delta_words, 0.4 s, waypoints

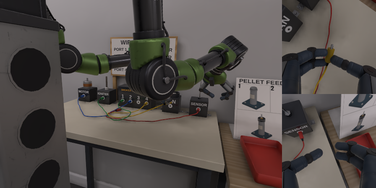R 337 179 735, 39 85 36, 80 -11 -59, 24, tips 0 -21 129, 12 21 131, -12 20 131. L 127 224 768, 39 91 12, 19 5 -98, 5, tips 0 11 125, 12 -11 130, -12 -11 129. Base. Camera 312, 0 22 97, 100 -2 0

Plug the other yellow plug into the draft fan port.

R right 0 close 1t500500500i500500501m500501500 L right 4 up 4 away 23 tipnear 1 ccw 20 tipright 5 close 5t500485489i500515491m500514492 B500500500
